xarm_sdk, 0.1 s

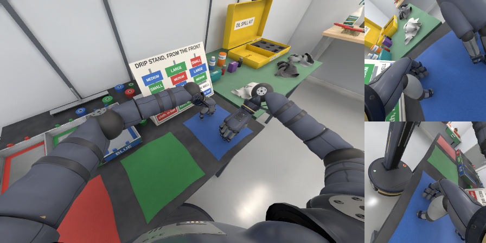R 412 -280 16, -1 2 -100, -47 88 2, 39, tips 15 15 125, 21 69 125, 4 69 125, -12 69 122, -27 71 109. L 559 -202 15, 1 -1 -100, -48 88 -2, 38, tips 14 -15 125, 21 -69 125, 4 -69 125, -12 -69 122, -27 -71 109. Base. Head -8 50. Camera 125 -10 508, 64 -9 -77, -14 -99 0
right.set_servo_cartesian([411.7, -279.8, 16.3, 178.6, 0.2, -151.7])
right.set_gripper_position(342)
right.move_thumb(14.7, 15.1, 125.1)
right.move_index(20.9, 68.8, 125.5)
right.move_middle(4.1, 68.7, 125.2)
right.move_ring(-12.4, 69.4, 121.7)
right.move_little(-27.4, 71.4, 109.1)
left.set_servo_cartesian([559.3, -201.8, 15.3, -179.0, 0.3, -151.5])
left.set_gripper_position(340)
left.move_thumb(14.3, -15.3, 124.6)
left.move_index(20.9, -68.8, 125.5)
left.move_middle(4.2, -68.6, 125.2)
left.move_ring(-12.4, -69.4, 121.7)
left.move_little(-27.5, -71.4, 109.1)
base.move(0.0, 0.0, 0.0)
head.move(-7.9, 50.0)

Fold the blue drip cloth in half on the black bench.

right.set_servo_cartesian([411.7, -279.3, 12.9, 178.0, 0.0, -151.6])
right.set_gripper_position(267)
right.move_thumb(14.8, 17.1, 124.1)
right.move_index(20.9, 63.7, 125.5)
right.move_middle(4.1, 63.7, 125.2)
right.move_ring(-12.4, 64.4, 121.7)
right.move_little(-27.4, 66.3, 109.1)
left.set_servo_cartesian([560.3, -202.4, 11.5, -178.7, 0.2, -151.5])
left.set_gripper_position(177)
left.move_thumb(15.3, -22.3, 124.6)
left.move_index(20.9, -63.8, 125.5)
left.move_middle(4.2, -63.6, 125.2)
left.move_ring(-12.4, -64.4, 121.7)
left.move_little(-27.5, -66.4, 109.1)
